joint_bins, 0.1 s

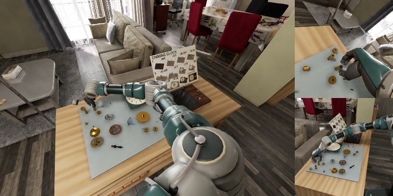R joints 61 37 -70 72 47 -53 36, 696 -182 62, -1 -1 -100, 100 7 -1, 20, tips 16 31 123, 23 65 125, 6 66 125, -10 40 65, -21 39 58. Torso joints 658. Base. Head -49 47. Camera 107 -63 649, 45 -51 -73, -75 -66 0

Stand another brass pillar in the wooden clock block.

126 127 128 127 127 130 128 42 128 131 127 128 127 127 128 126 127 128 128 127 128 128 127 128 128 128 128 128 128
